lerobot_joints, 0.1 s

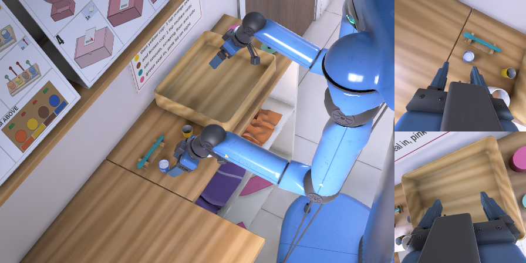R joints 15 -7 118 0 -79 14, 486 -325 125, 51 -14 -85, -45 -88 -12, 94. L joints -16 0 101 -8 -65 13, 556 105 84, 60 -5 -80, -8 -100 0, 54. Torso joints 756. Base. Camera 139 1037 1554, 20 -57 -79, -97 -21 -10
{"right_j1.pos": 14.9, "right_j2.pos": -7.1, "right_j3.pos": 117.9, "right_j4.pos": -0.4, "right_j5.pos": -78.7, "right_j6.pos": 14.2, "right_grip.pos": 100, "left_j1.pos": -16.4, "left_j2.pos": 0.1, "left_j3.pos": 101.1, "left_j4.pos": -7.9, "left_j5.pos": -65.0, "left_j6.pos": 12.9, "left_grip.pos": 57, "t1.pos": 756.3, "forward.pos": 0.0, "left.pos": 0.0, "turn_left.pos": 0.0}

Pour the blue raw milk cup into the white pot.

{"right_j1.pos": 18.7, "right_j2.pos": -8.4, "right_j3.pos": 115.5, "right_j4.pos": -0.7, "right_j5.pos": -68.7, "right_j6.pos": 2.8, "right_grip.pos": 100, "left_j1.pos": -18.8, "left_j2.pos": 2.6, "left_j3.pos": 96.9, "left_j4.pos": -9.8, "left_j5.pos": -60.8, "left_j6.pos": 15.6, "left_grip.pos": 57, "t1.pos": 756.4, "forward.pos": 0.1, "left.pos": 0.1, "turn_left.pos": 0.0}
